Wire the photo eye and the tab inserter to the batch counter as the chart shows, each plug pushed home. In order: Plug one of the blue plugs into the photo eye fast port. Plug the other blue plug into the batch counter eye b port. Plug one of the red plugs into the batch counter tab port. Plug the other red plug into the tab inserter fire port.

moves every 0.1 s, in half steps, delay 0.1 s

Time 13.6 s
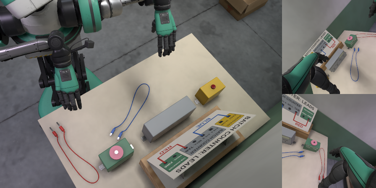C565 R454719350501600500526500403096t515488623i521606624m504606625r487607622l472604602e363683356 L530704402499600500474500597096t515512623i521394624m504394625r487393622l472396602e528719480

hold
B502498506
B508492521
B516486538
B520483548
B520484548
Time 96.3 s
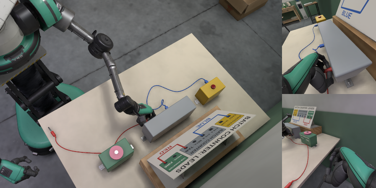C565 R409773291543583534575487436013t517527606i517567608m506543574r490540566l479539560e289718311 L529793346514591462422486438002t517465605i519441608m506455562r490457555l478458551e469753428

Lt500504501
Lt500505500i499497499
Lt500502499
Li499497500m500501502r500501501l500501501
Lt501500500m500502507r500503503
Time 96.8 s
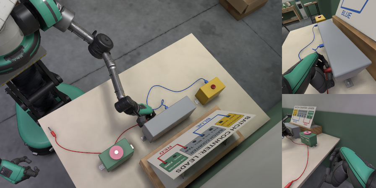C565 R409773291543583534575487436013t517527606i517567608m506543574r490540566l479539560e289718311 L529793346514591462422486439010t517471606i518438607m506455562r490457555l478458551e469753427

L500496500t500502501i499497501m500501508r500501505l500501504
L501480504m500501507r500503505l501503505
L497460509500502500500i500498500m500500506r500501506l501501506
L483448525501510497500l501500503
L461446540501522497500m500500503r500499503l501499503e519498570
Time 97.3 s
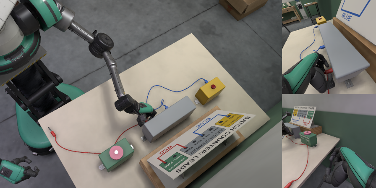C565 R409773291543583534575487436013t517527606i517567608m506543574r490540566l479539560e289718311 L528787347514591462422486440012t517472606i517434608m506457572r490460563l478461557e471753431

L440442554503534495500r500500502e519498595
L425438559503544495500r500500502e516494604
L419452542503556495500l500501501e509490598
L420468520501564497500e502486583
L428484499499568498500
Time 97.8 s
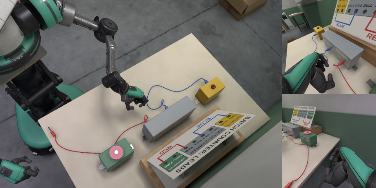C565 R409773291543583534576487436013t517527606i517567608m506543574r490540566l479539560e289718311 L511773359503592460404492474012t517472606i518433607m506457574r490460566l479461559e474751456

L434494486497570499500
L436500479497570499500
L437498476496570501500
L436498477496570501500
L436498479496568499500
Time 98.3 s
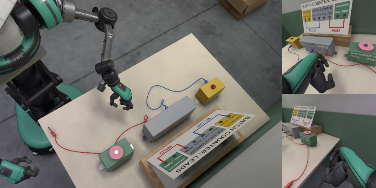C565 R409773291543583534575487436013t517527606i517567608m506543574r490540566l479539560e289718311 L494772356482591464405493530012t517472606i518433607m506457574r490460566l479461559e474749464

L438500478496568499500
L437500476494568502500
L437500475495568504500
L437500475497568503500
L434502473496570501500
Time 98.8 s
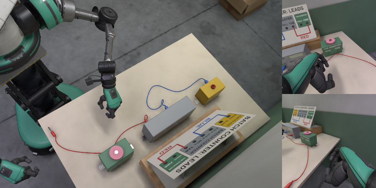C565 R409773291543583534575487436013t517527606i517567608m506543574r490540566l479539560e289718311 L474772350461590481446495584012t517472606i518433607m506457574r490460566l479461559e474749462

L430506475494568502500
L424514473495568504500
L417522471497568503500
L410534469499568503500
L405540466499566503500
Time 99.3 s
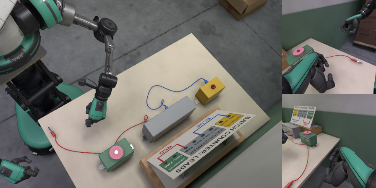C565 R409773291543583534575487436013t517527606i517567608m506543574r490540566l479539560e289718311 L456775345455589504502497600012t517472606i518433607m506457574r490460566l479461559e473753448

L402544465497566503500
L403544467497566503500
L408540469499560503500
L420534474499552503500
L439526480499540503500
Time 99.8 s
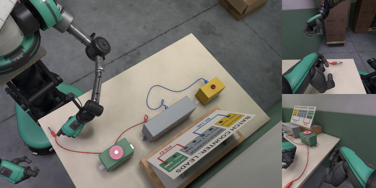C565 R409773291543583534575487436013t517527606i517567608m506543574r490540566l479539560e289718311 L431787337462588529559498581012t517472606i518433607m506457574r490460566l479461559e465758424

L460518488500528500500
L481508494500514500500
hold
hold
L500500500
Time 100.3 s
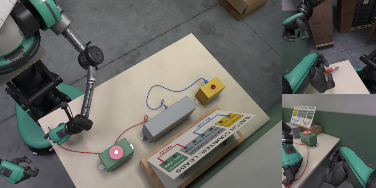C565 R409773291543583534575487436013t517527606i517567608m506543574r490540566l479539560e289718311 L421791334469587537576499565012t517472606i518433607m506457574r490460566l479461559e459757413

L498502501
L494514496499500498500
L489526491499502498500
L486530490e492500488
L489528491
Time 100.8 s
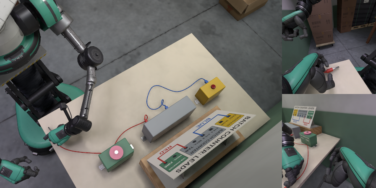C565 R409773291543583534575487436013t517527606i517567608m506543574r490540566l479539560e289718311 L420794333470588537576499565012t517472606i518433607m506457574r490460566l479461559e457758412

L492524494
L494522496
L497520497499500498500
L497518497
L497512499
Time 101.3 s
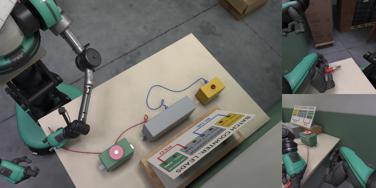C565 R409773291543583534575487436013t517527606i517567608m506543574r490540566l479539560e289718311 L418801331470588537576498565012t517472606i518433607m506457574r490460566l479461559e455759410

hold
hold
Lt500495501i500504501
hold
Li500504501
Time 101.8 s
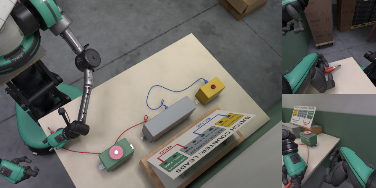C565 R409773291543583534575487436013t517527606i517567608m506543574r490540566l479539560e289718311 L418801331470588537576499565012t518472606i518434607m506457574r490460566l479461559e455759410

Li500505500
Li500505500
Lt499498500i500505500
Lt499498500i501505500
Lt499501500i500501500
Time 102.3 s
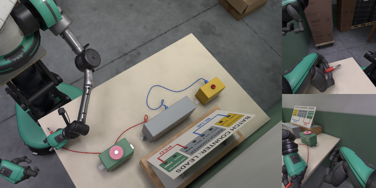C565 R409773291543583534575487436013t517527606i517567608m506543574r490540566l479539560e289718311 L418801331470588537576499565004t519467606i518441608m506457574r490460566l479461559e455759410

Lt500497498i501503498m500500498r500500499l500499499
Lt500493496i501506496m500500497r500500497l501500497
Lt500492496i501507496m500500497
Lt500492497i501508497m500500497r500500497l501499497
L501500502m500500497r500500497l501499497
